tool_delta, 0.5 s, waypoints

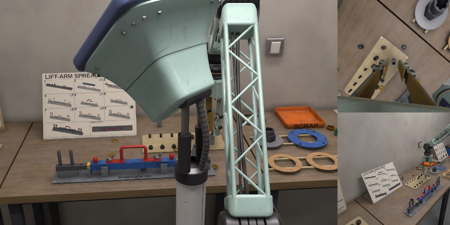R 187 794 1533, 0 100 0, 56 0 -83, 37. Base. Camera 869, 0 42 91, 100 0 0

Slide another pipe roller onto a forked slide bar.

R499500529500500500500 B500500500
